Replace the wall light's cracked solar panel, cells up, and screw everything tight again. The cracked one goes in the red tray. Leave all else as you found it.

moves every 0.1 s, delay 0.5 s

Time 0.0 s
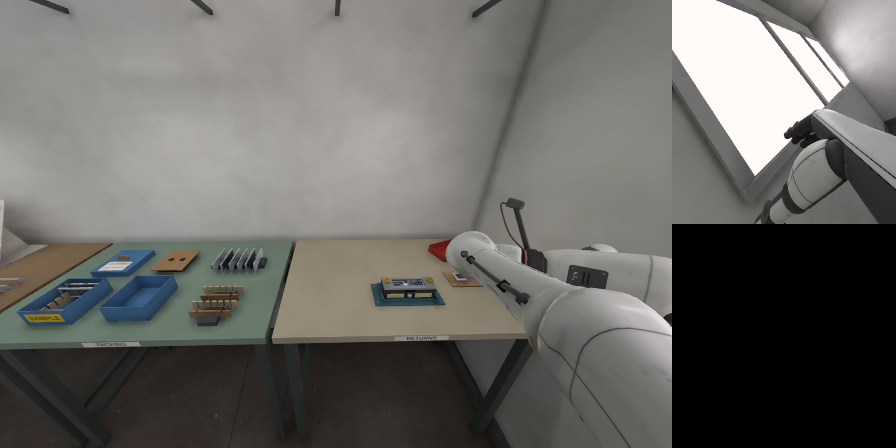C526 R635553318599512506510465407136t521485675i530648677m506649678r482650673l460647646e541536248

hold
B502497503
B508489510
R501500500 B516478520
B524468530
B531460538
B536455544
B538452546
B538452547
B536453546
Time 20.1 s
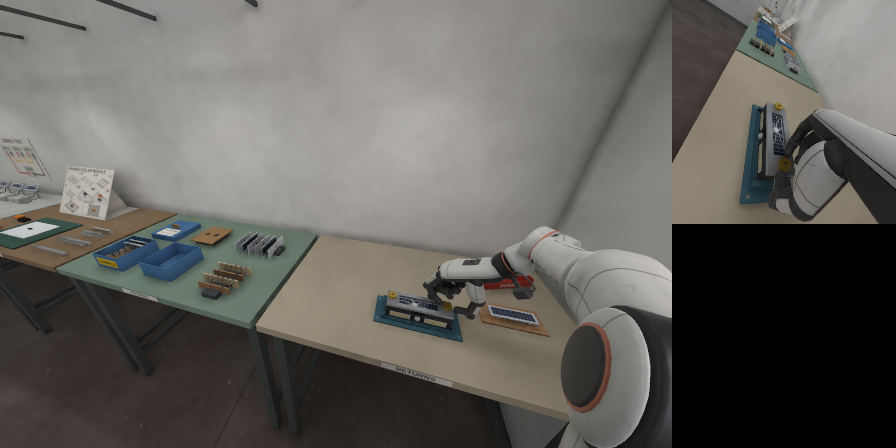C526 R580626369497600502436496577015t524541654i524593657m509562605r486557594l470556584e549537262

R500499499500523499500
R500499499501522499500
R499499499501520499500
R499499499500519499500
R499499499500519499500
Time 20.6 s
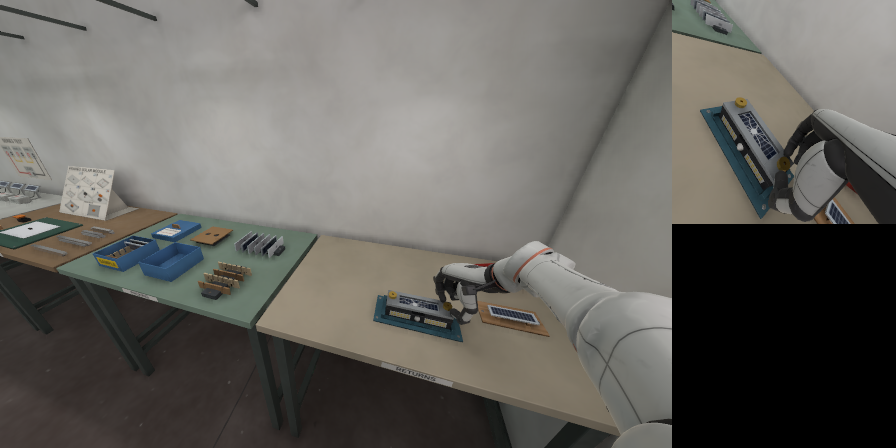C526 R580626369499600504491496600015t524541654i524593657m509562605r486557594l470556584e539536247

R500499500500519499500
R500500500499519499500
R500500499499520499500
R500500499499520499500
R500499500500521499500
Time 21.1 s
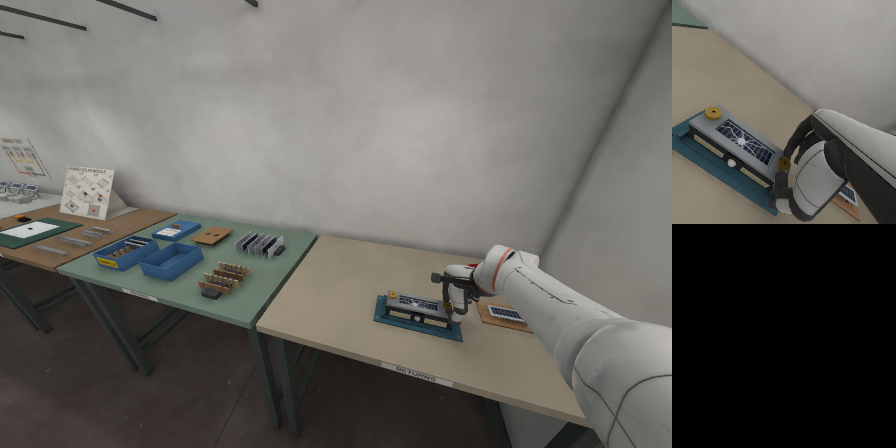C526 R580626369501600504534496594015t524541654i524593657m509562605r486557594l470556584e537537241

R500500500499523499500
R499500500499530499500
R499500500499538499500
R500500500499543499500
R500500499498545499500
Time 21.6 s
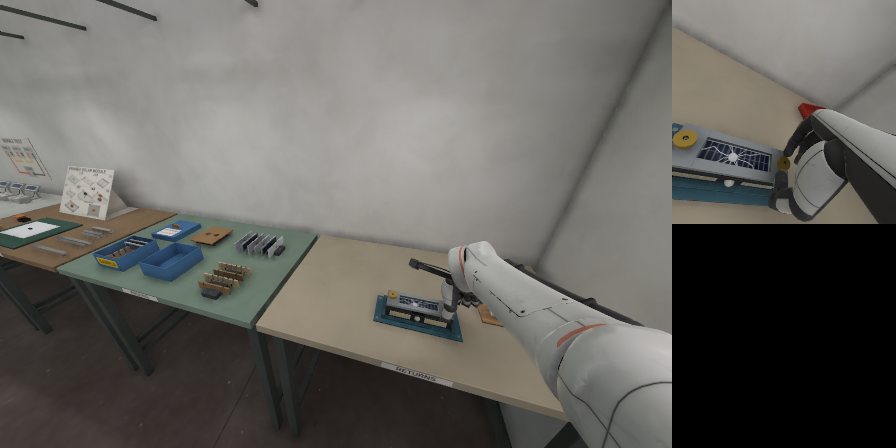C526 R580626368502600503564496577015t524541654i524593657m509562605r486557594l470556584e540537241

R499501500498547500500
R499501500498549500500
R499502500498550500500
R499502500498550500500
R499502500498537501500
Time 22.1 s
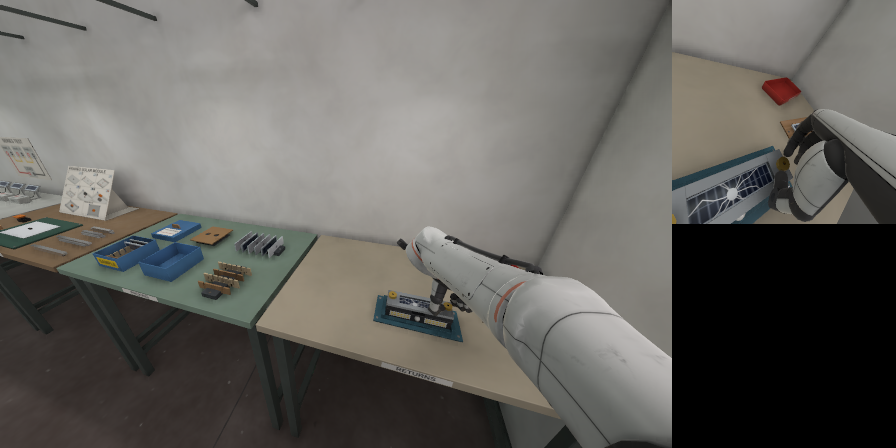C526 R580625368504600502598496521015t524541654i524593657m509562605r486557594l470556584e542537259

R500501500498517501500
hold
hold
R500500499
hold
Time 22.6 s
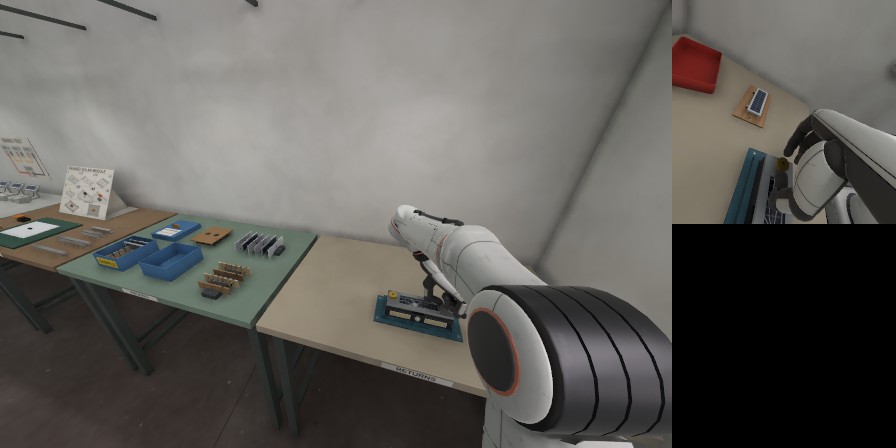C526 R579625368504600498577496436015t524541654i524593657m509562605r486557594l470556584e544544287

hold
hold
R500499500t500503500i500497500
Rt500505500i500495500
Ri500495500
R500500499i501495500
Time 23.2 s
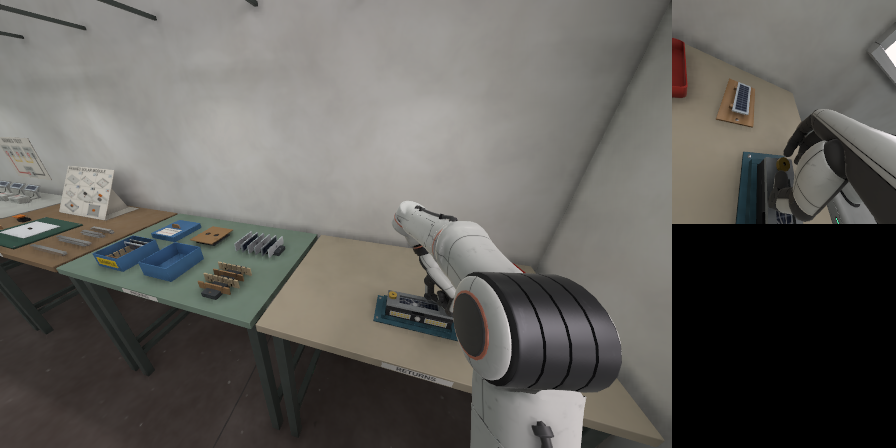C526 R579625368503600496572495431015t524541654i524593657m509562605r486557594l470556584e544545289

Rt500497500i501494500
Rt500498500i500498499
Rt500501499i500497498m500500498r500500498l500500498
Rt501505498i501496497m500499495r500500496l501500496
R500499499501499500500r500500496
R500499499501492500500t501506499i501494498m500500495r500500496l501501496
R500499499500483500500m500500495r500500496l501501496
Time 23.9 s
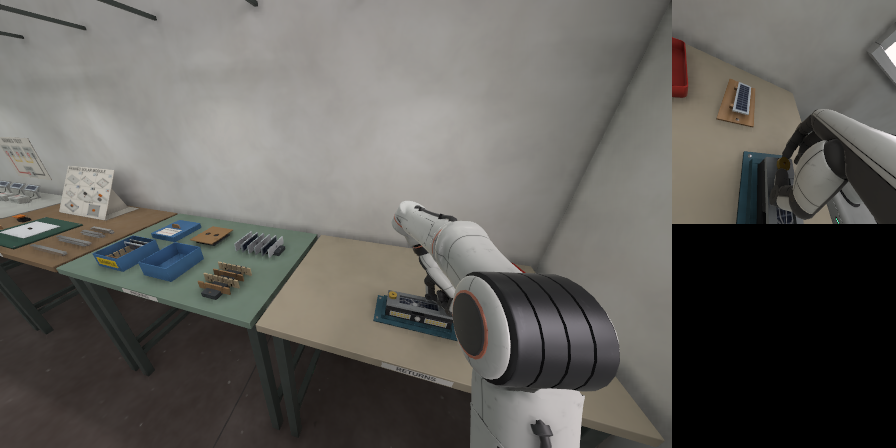C526 R579625368503600496572495431010t524542655i525587657m509562605r486557594l470556584e544545289

R501498499500469500500r500500496
R501498499500457500500m500500496r500501496l500501497
R501498498501451500500t500505498m500500496r500501496l500501497
R501499499501451500500m500500496r499501496l500501497
R500499499502452500500m500501496r499501496l500501497
R500498499502453500500
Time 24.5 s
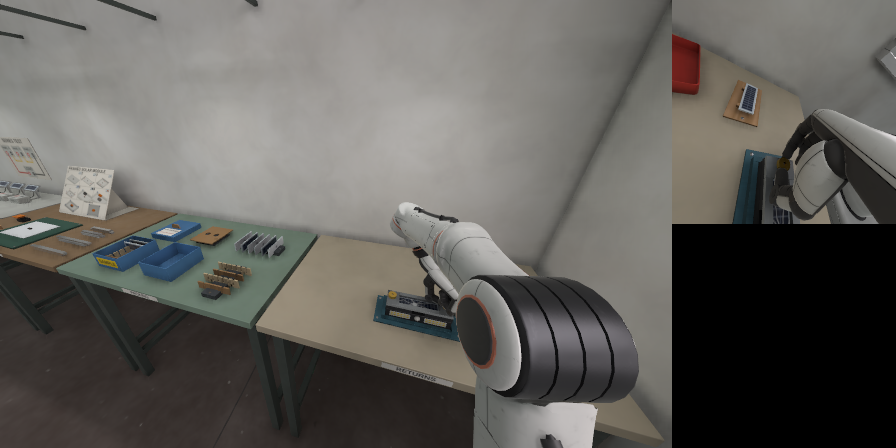C526 R579626368503600497583495445007t525545654i525586656m509561597r486557587l470557578e543542281

R500498499502458500500
R500499499502465500500i501494497m500502498r500502499l500501499
R500499499502468500500
R500499499501473500500
R500498499501478501500t500504499r499502499
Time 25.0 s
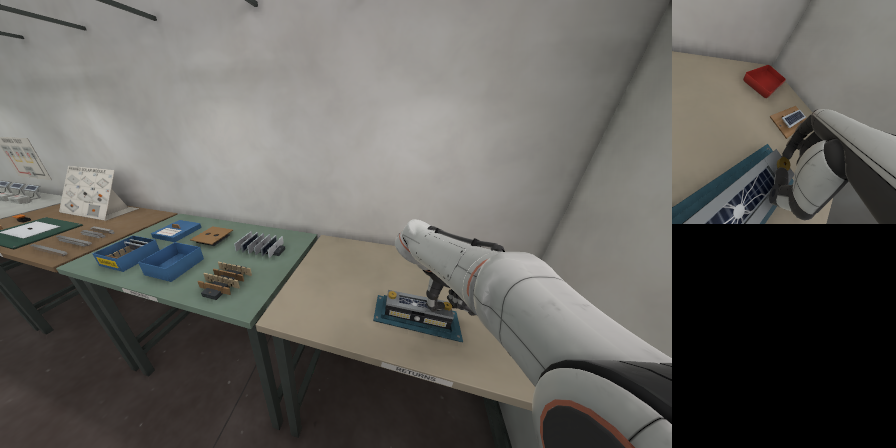C526 R580626369504600500595496532007t525545654i525586657m509562591r486558581l470558573e542536252

R500499500501481501500
R501499500501482500500
R501499499501482500500
R500499499501481501500
R500499500501481501500
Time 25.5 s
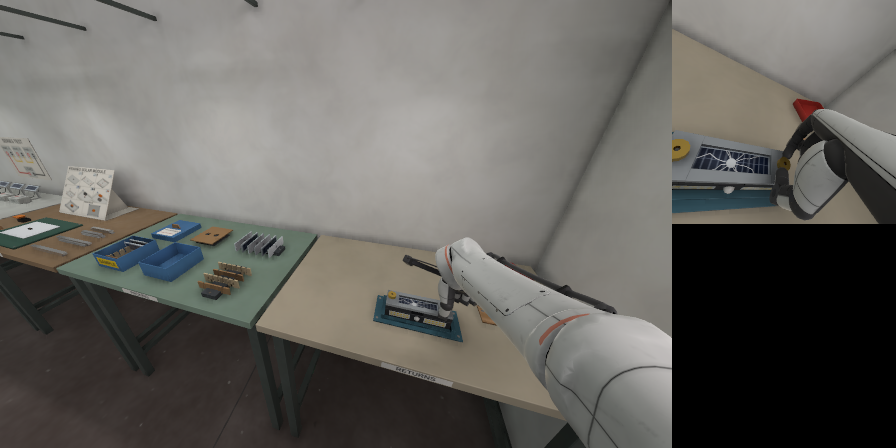C526 R580626369503600502558496581008t524546654i525587656m509564589r486560580l469559572e539537241

R500499500501481501500
R500499500501481501500
R500499499500482501500
R500499500500480500500
R500499500501476500500
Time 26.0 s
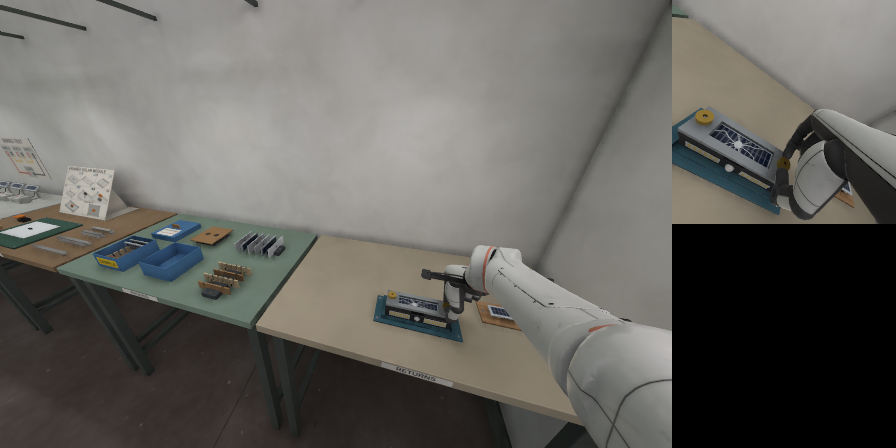C526 R580626369502600503526496596008t524546654i525586656m509564589r485561580l469560572e538537242

R500499500501473501500t500505498i501493497
R501500500500471501500
R501500500499467500500
R500500500499462500500
R500500500500458501500
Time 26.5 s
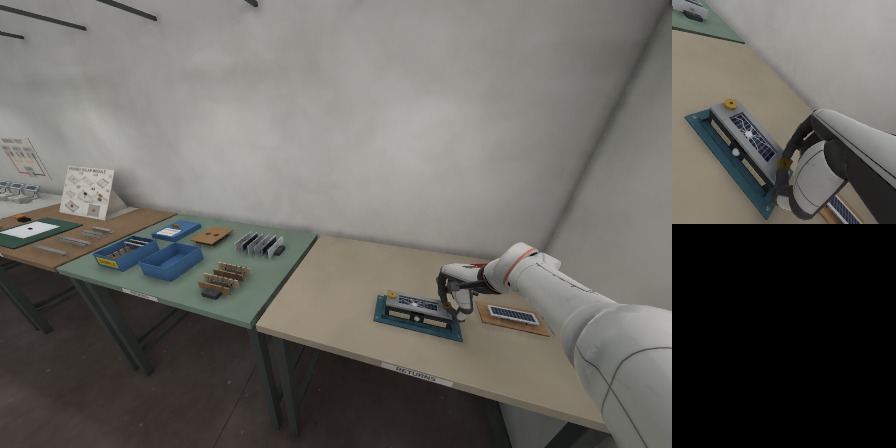C526 R580626369501600504489496599008t524545654i525586656m509564589r485561580l469560572e540536249

R500500499499453501500
R500500499499452501500
R500501499498452500500
R500501499498460500500t500503499i501496499
R500500500498478500500t500501500i500499500
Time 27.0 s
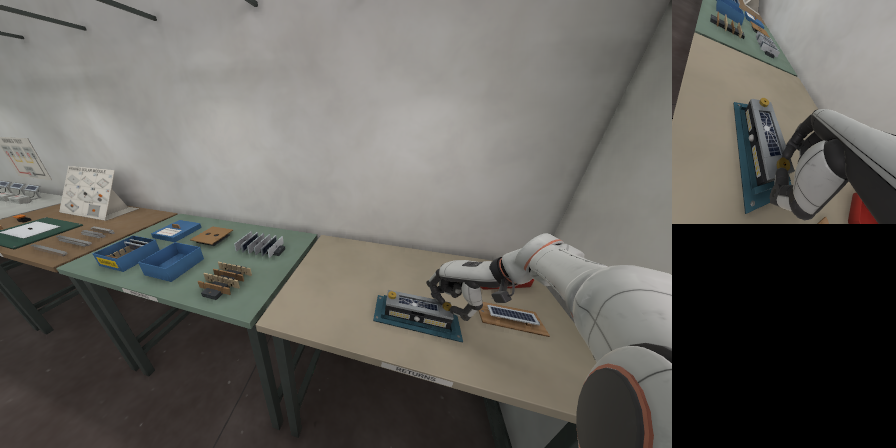C526 R579625370498600504432496573008t524545654i525586656m509564589r485561580l469560572e552538267

R501500499498501500500t500499500i500501500
R501500498498524500500t500498500i500501500
R501500498499540500500t500498499i500502499
R501499498500546500500t500497500i499502500
R501499499501548500500t500497500i499504499
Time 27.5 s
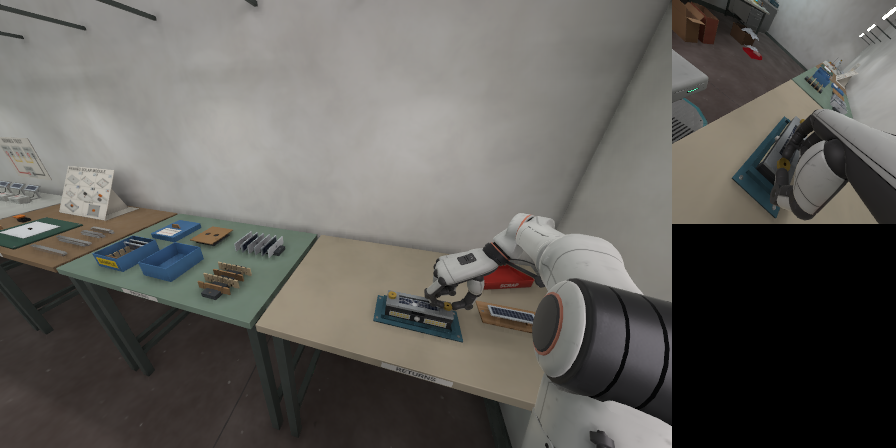C526 R579625370495600503400495502008t524545654i525586657m509564589r485561580l469560572e563546286

R501498498501547499500m500499503r500499502l500499502
R501498497501544499500t500499500m500499508r500500505
R500498498502540498500i500501500m500497511r500498505l501497507
R500499499502533498500m500498510r501498509l500499504
R500499499502528498500m500500508r500498508l501498507
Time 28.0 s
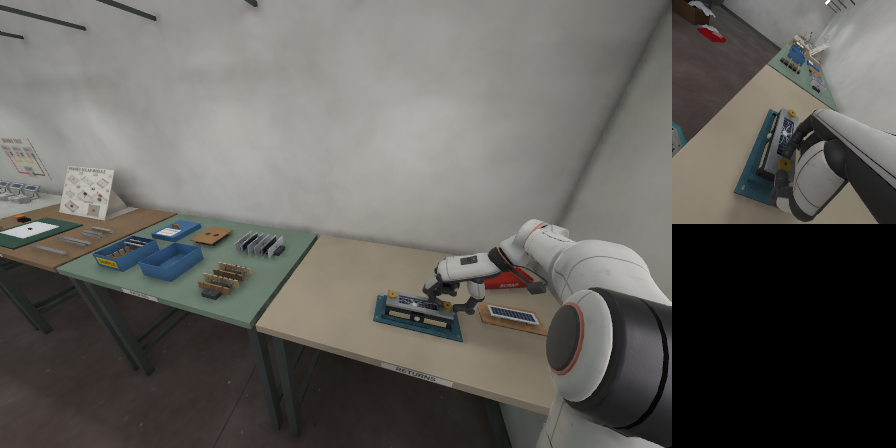C526 R579626370496600502423496563014t524541654i525590656m509564589r485561580l469560572e554539270

R500500498501527499500r500499507l501499506
R500499498501525499500m500501503l502498504
R500499499501522498500r500499502l501500502
R500498500501520498500l501500502
R499499500500519499500
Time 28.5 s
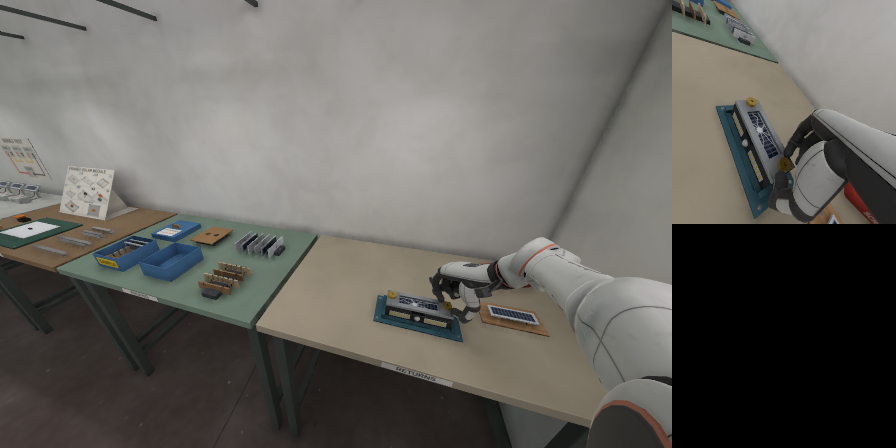C526 R580626370498600503476496597015t524540654i524592656m509561601r486558588l469557578e541536251

R499499499500519499500l500500501
R500499499500519499500
R500499500500519499500
R499500500500519499500
R499499500500519499500
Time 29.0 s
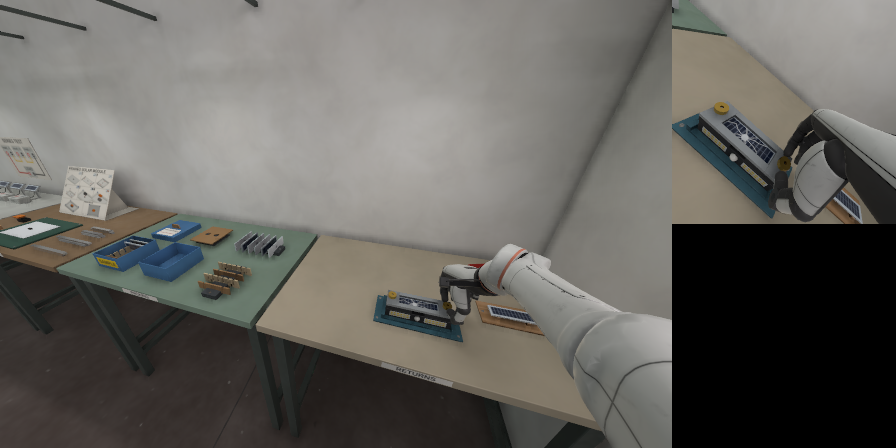C526 R580626369500600504519496598015t524540654i525592656m509562605r486557594l470556584e538537242

R500499500500519499500
R500499500500520499500
R500500500499526499500
R500500500499533499500
R499500500499537499500
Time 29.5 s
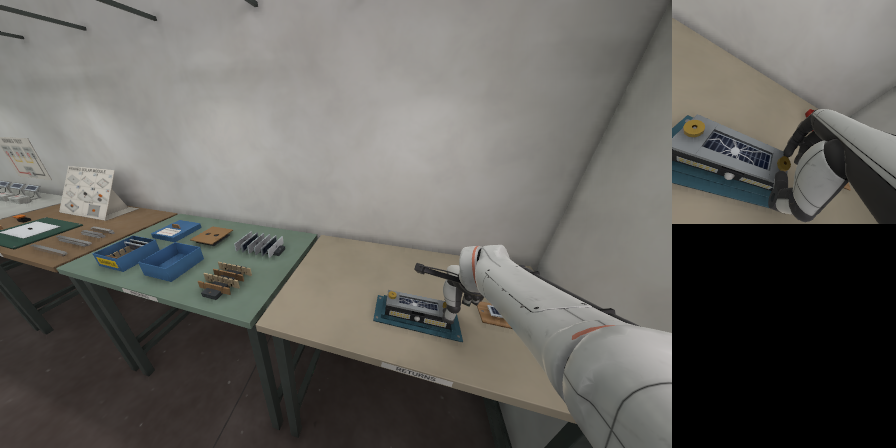C526 R580626369502600503553496585015t524540654i525592656m509562605r486557594l470555585e539537240

R499499500499541499500
R499500500499545500500
R499501501499548500500
R499501501498549500500
R499501500498549500500
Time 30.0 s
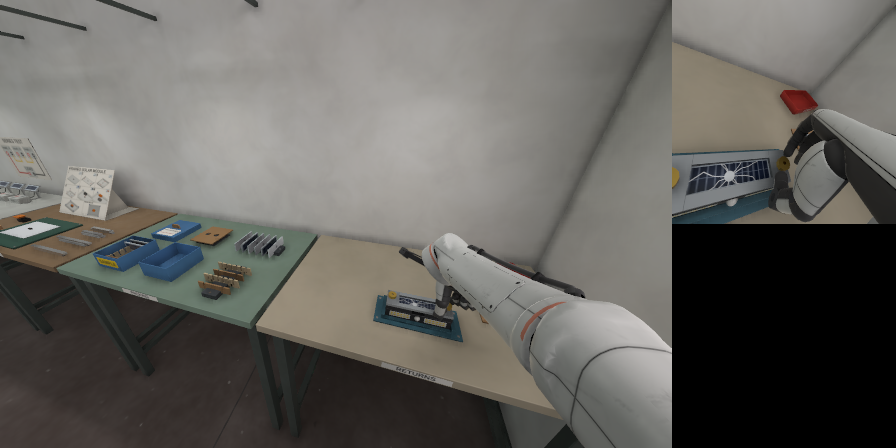C526 R580625368504600502587496549015t524540654i525592656m509562605r486557594l470555585e542536250

R499501500498549500500
R499502500498534501500
hold
hold
R500499499500500500500
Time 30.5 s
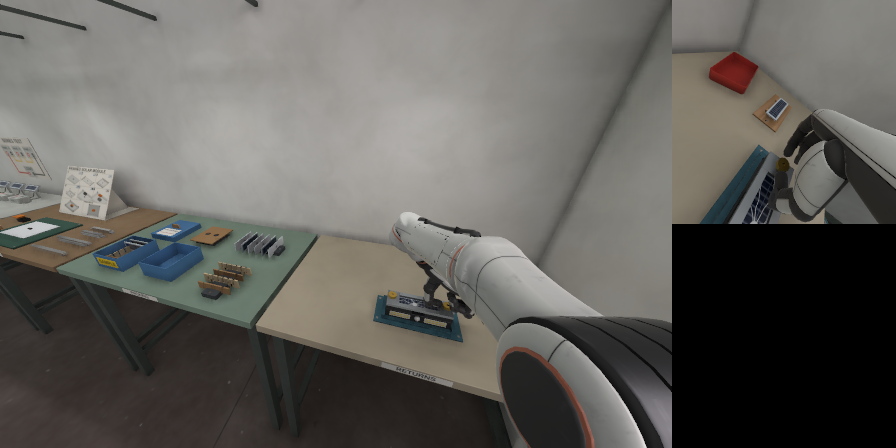C526 R580625368504600500593496464015t524540654i525592656m509562605r486557594l470555585e543541279

hold
hold
hold
R501498500t500503500i500498500
Rt500505500i500496500
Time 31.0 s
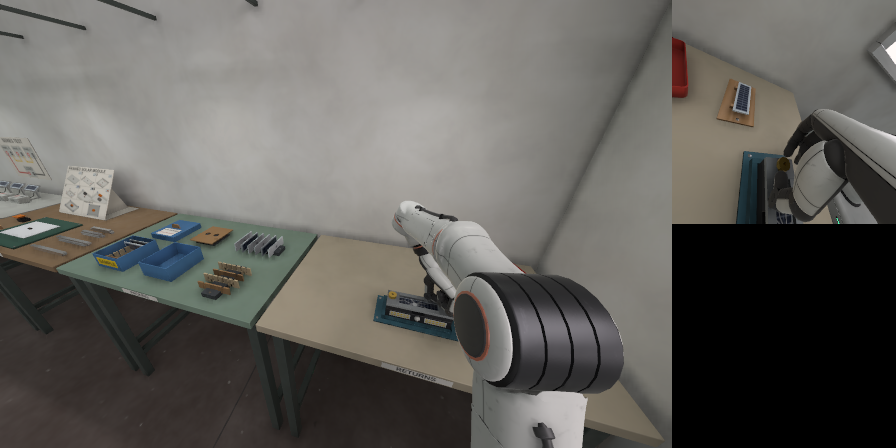C526 R579625368503600497572496431015t524540654i525592656m509562605r486557594l470555585e544545289

R500499499
Rt500503500i500496500
Rt500497500i500496500
Ri500496500
Rt500500499i500499499
Rt501504499i501498499m500500497r500501497l501500497
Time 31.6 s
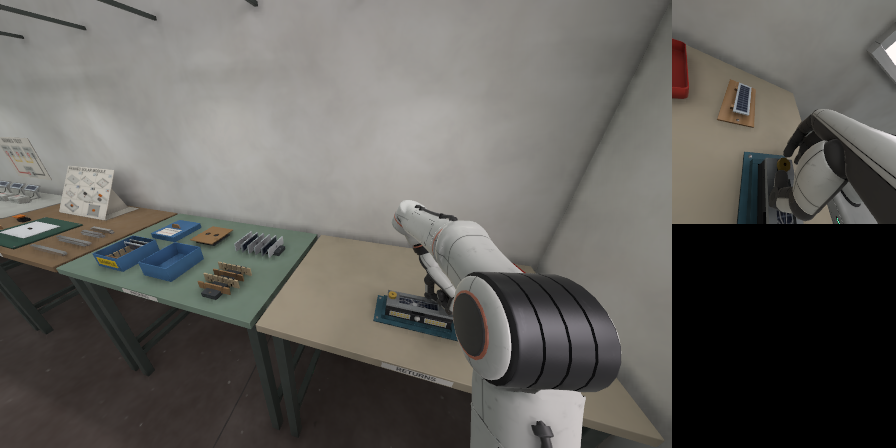C526 R579625369503600497572496431010t524544654i525590656m509562605r486557594l470555585e544545289

Rt501506498i501496497m500500495r500500496l501501496
Rr500500496
R501499499500499500500t500505499i500494498m500500495r500500496l501501496
R501499499500492500500m500500496r500500496
R500499499500483500500i501495499m500500496r500501496l501501497
R501499498500469500500m500500496r500501496l500501497
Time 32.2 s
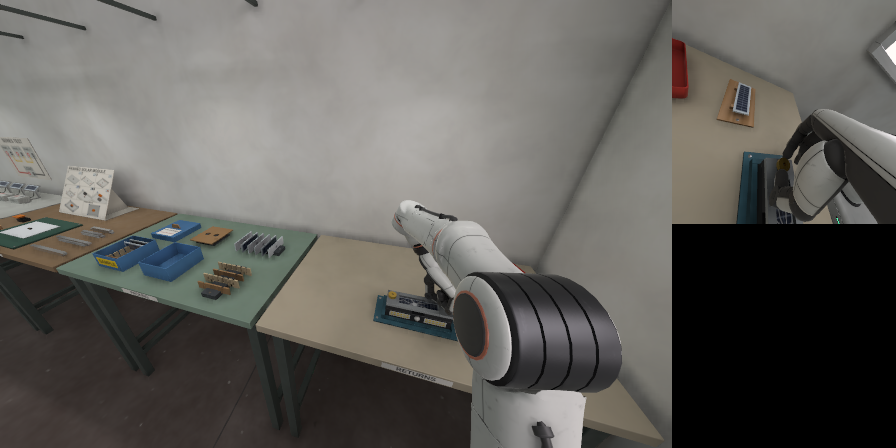C526 R579625369503600497572496431009t524544654i525587656m509562603r486557592l470556583e544545289

R501499498500456500500t501505498i501494498m500500496r500501496l500501497
R501499498501451500500i501495498m500500496r500501496l500501497
R501499499501451500500m500501496r500501496l500501497
R501499499501451500500
R501499499502452500500m500502498r499502498l500501498
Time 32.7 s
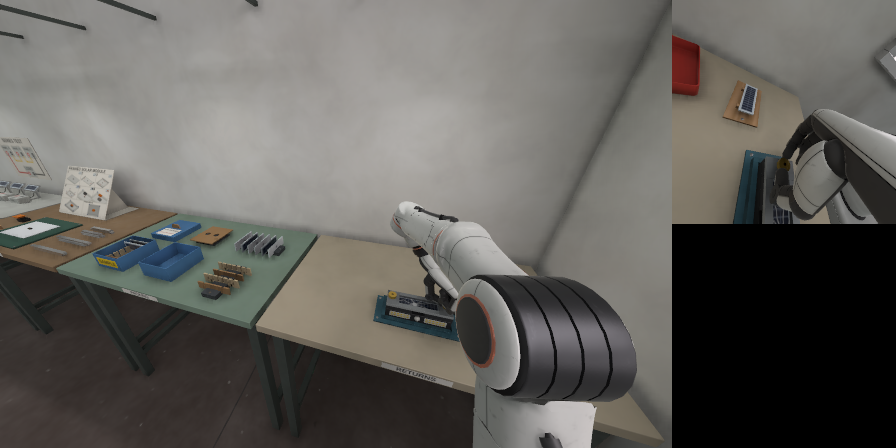C526 R580625368503600497583495445007t524545654i525586656m509562596r486558586l470557578e543542281

R500499499502459500500
R500499499502465501500
R500499499502469501500
R501499499502473500500
R501499499502477500500
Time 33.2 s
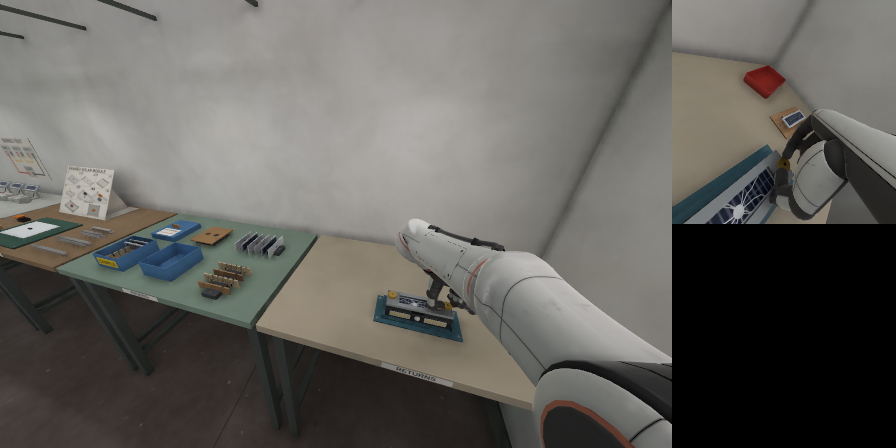C526 R580625369504600499595496532008t525545654i525586656m509563590r486559581l469559573e542536252

R500499499501481500500
R500500500501481501500
R501500500501481501500
R501499499501481500500
R501499499501481500500
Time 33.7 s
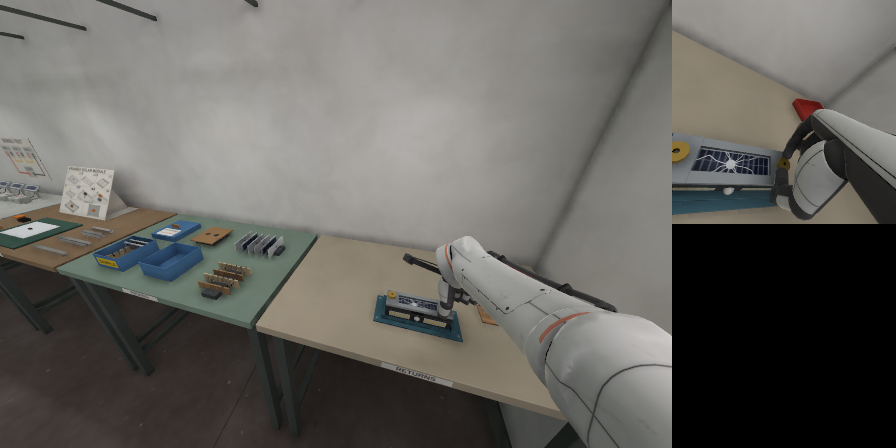C526 R580625369503600503555496583008t525546654i525586656m509564589r486560580l469560572e539537241

R501500500500481501500
R501500500500481501500
R500500500501481501500
R500500500501479501500
R500500500500475501500
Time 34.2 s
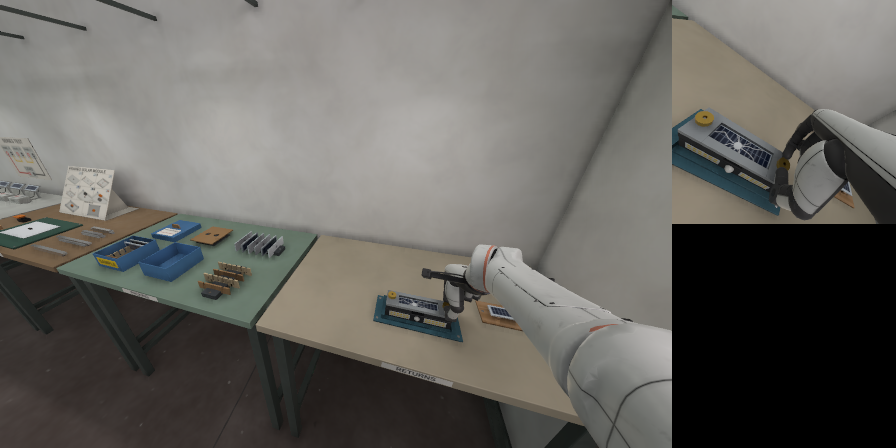C526 R580625369503600504526496596008t525546654i525586656m509564589r486560580l469560572e538537242

R500500500500472501500t499504499i501494498r500501499
R501500500500471501500
R501500500500467501500
R500500500499462501500
R500500500499457501500
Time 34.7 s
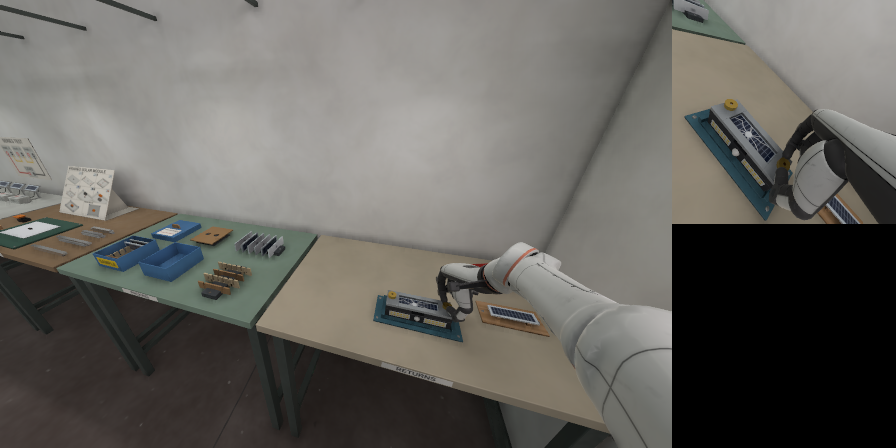C526 R580625370501600505488495599008t525546654i525586656m509564589r486560580l469560572e540536249

R500500500499453501500t499506498i501493497
R500501499498452501500
R500501499498451501500
R500501500498461501500t500503499i500496499
R500501500497480501500t501500500i500499500
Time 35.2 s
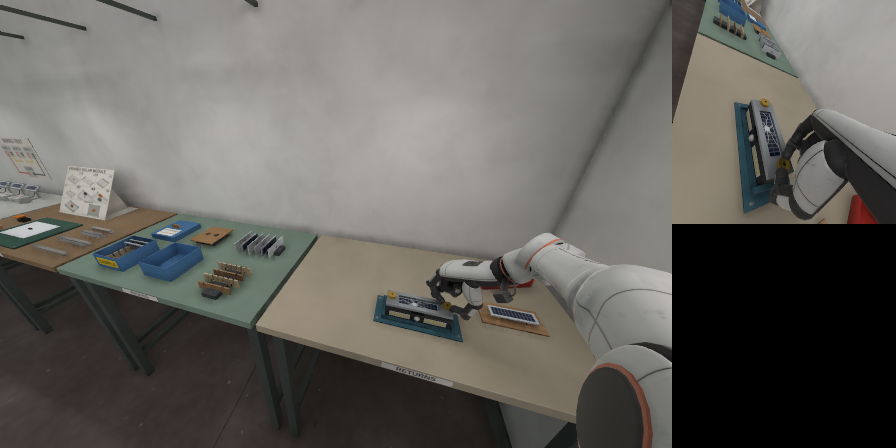C526 R579625370499600505431496572008t525546654i525586656m509564589r486561579l469560572e552538267

R500500499497504501500t500499500i500501500
R501501499498526501500t500498500i500502500
R501500498499541500500t500498500i500502500
R501499498500547500500t500497500i500503500
R501498498501549500500t500497500i500504499
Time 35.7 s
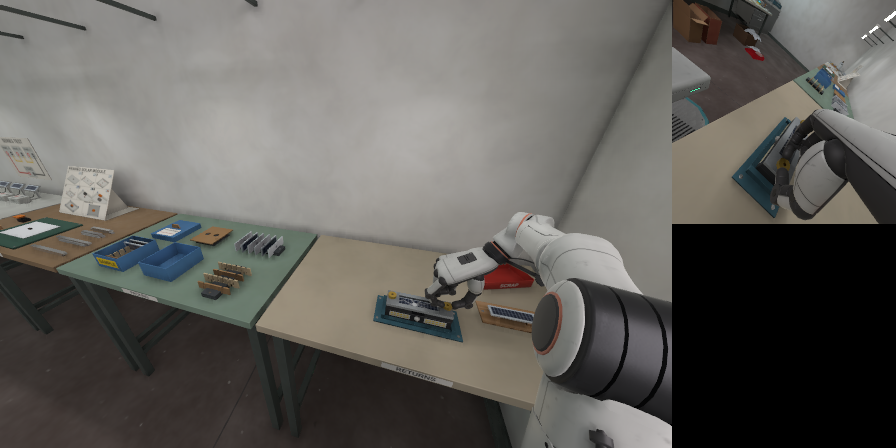C526 R579625370496600503400496501008t524546654i525586657m509564589r486561579l469560572e563546287

R501498498501547499500m500499503r500499502l500499502
R500498498501544499500m500499508r500499505l500498505
R500498498502538499500m500499508r500498505l501496506
R500498498502533499500m500500509r500498509l501498507
R500499498501529499500i499500501m499499507r500499506l500500505
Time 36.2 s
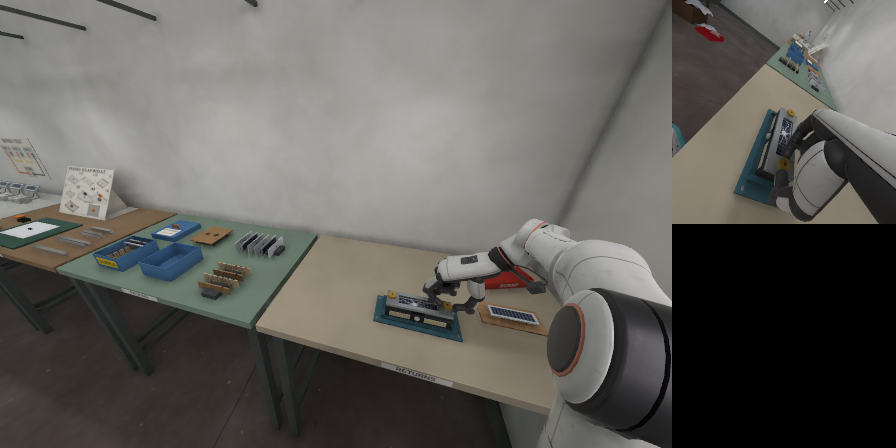C526 R579625370496600502418496557013t524542654i525589657m509564589r486561579l469560572e554539269

R500499499501526499500m499499506r500500505l500500504
R500499499501524499500m500499504r500500503
R499499499500522499500r500500503l501500502
R499499499500520499500l501500502
R500499500500519499500r500499502
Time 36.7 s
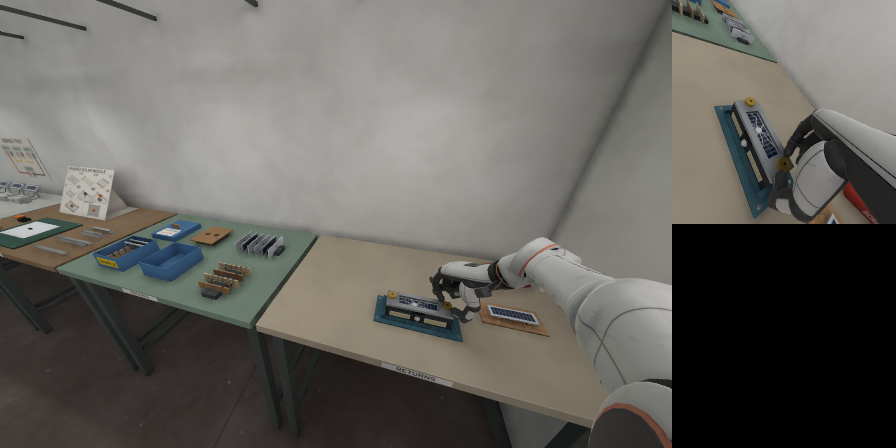C526 R580625370498600504477496597016t524541654i525592656m509563600r486558588l469556580e541536251

R500499500500519499500l501499501
R499499500500519499500
R499499500500519499500
R500499499500520499500
R500499499500520499500
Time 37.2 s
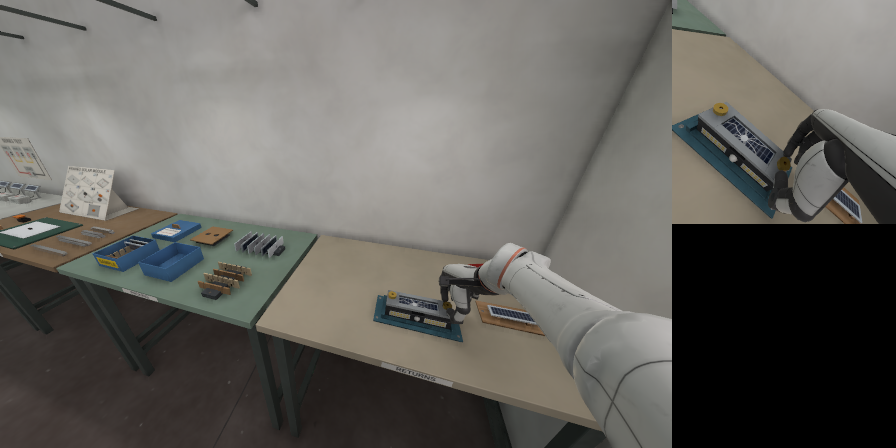C526 R580625369500600504519496598015t524541654i524593657m509562605r486558593l470556584e538537242

R500499500500519499500
R500499500499521499500
R500500500499527499500
R500500500500533499500
R500499500500538499500
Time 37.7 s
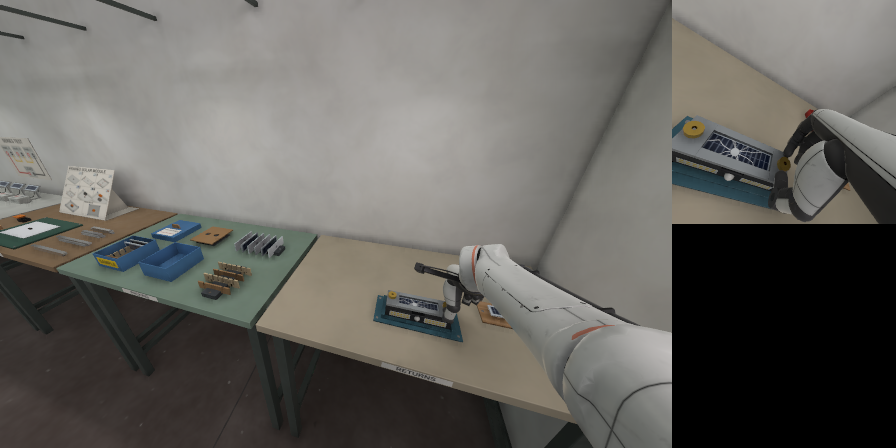C526 R580625369502600504553496585015t524541654i524593657m509562605r486557594l470555584e539537240

R500499500499542500500
R499500501498545500500
R499501501498548500500
R499501500498550500500
R499501500498551500500
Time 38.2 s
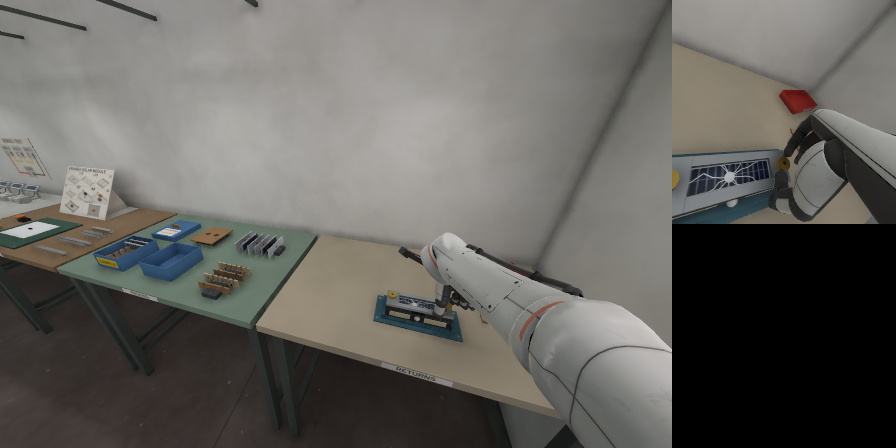C526 R580625368504600503591495541015t524541654i524593657m509562605r486557594l470555584e542536250

R499501501498549500500
R500501501499532500500
R500501500499512501500
hold
hold
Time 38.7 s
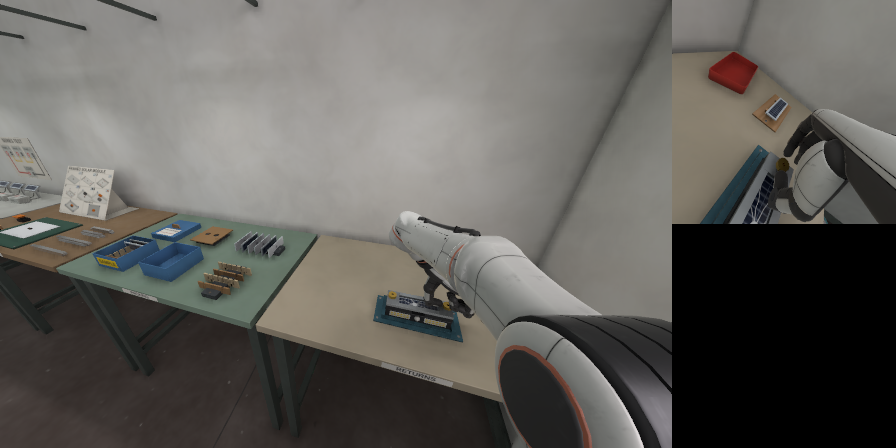C526 R580624368504600499593496463015t524541654i524593657m509562605r486557594l470555584e543541279

R500500499
R500500498
Rt500503500i500497499
Rt500505501i501494500
hold
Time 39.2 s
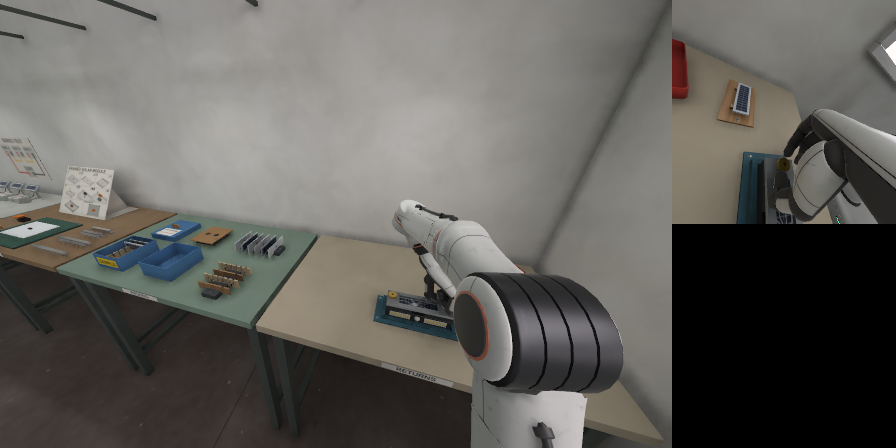C526 R579625369503600497572496431015t524541654i524593657m509562605r486557594l470555584e544545289

Rt500503500i501495500
Rt500497500i501494500
Rt500499499i500498499
Rt500502498i500496497m500500497r500501497l500501497
Rt501506498i501496497m500499495r500500496l501500496
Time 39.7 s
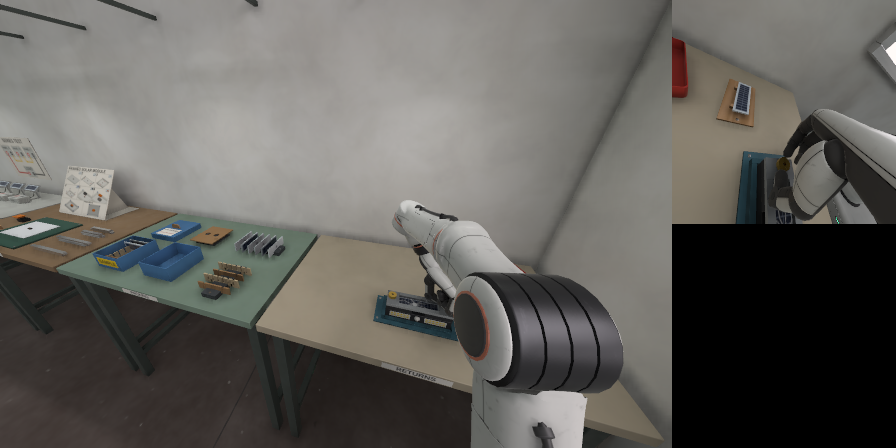C526 R579625368503600497572496431010t524544655i525589657m509562605r486557594l470555584e544545289

R500499499500499500500i501496498r500500496l501501496
R500499499500492500500t501506498i501494498m500500495r500500496l501501496
R501499499500483500500t500506498m500500495r500500496
R501498498501469500500r500500496l500501497
R501498498501457500500m500500496r499501496l500501497
R501498498501451500500m500500496r499501496l500501497
